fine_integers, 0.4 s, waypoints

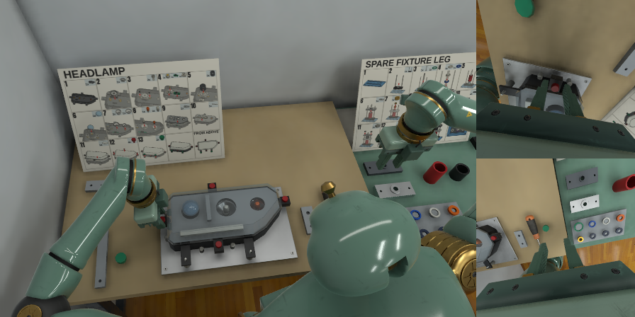R 376 -282 208, 1 -1 -100, -23 -97 0, 32. L 497 270 70, -4 -16 -99, 97 -23 0, 29. Base. Camera 72 259 902, 52 -24 -82, -37 -93 4
37603,-28155,20814,31150,-3641,227,3249,49667,27037,6958,23742,18855,-2065,2922,0,0,0

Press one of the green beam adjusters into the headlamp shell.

37612,-28153,20807,31150,-3638,225,3249,49633,27045,7893,23759,18874,-2038,2423,1,1,2
